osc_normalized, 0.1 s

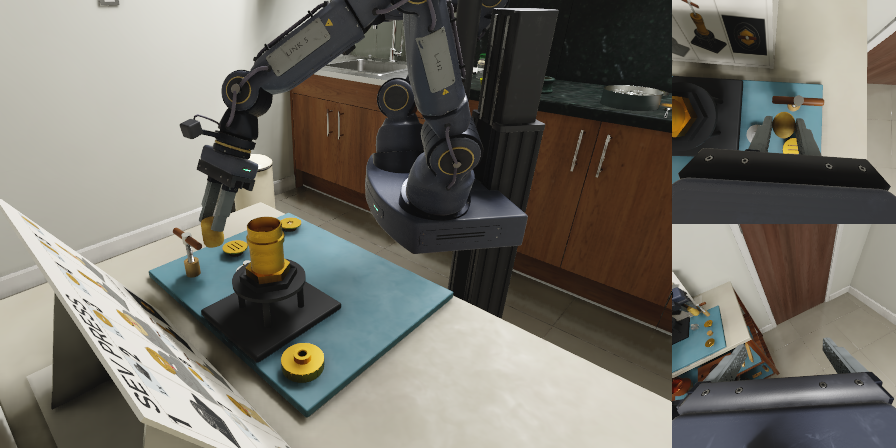R 288 -262 1081, 78 27 -57, 26 -96 -10, 110. L 534 325 897, 35 25 -90, 58 -81 0, 33. Base. Camera 413 1025 1248, -12 -87 -47, -99 14 0

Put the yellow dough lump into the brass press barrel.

[0.000, 0.000, 0.000, 0.000, 0.000, 0.000, -1.00, -0.070, 0.099, 0.129, 0.000, -0.001, 0.030, 0.42, 0.000, 0.000, 0.000]
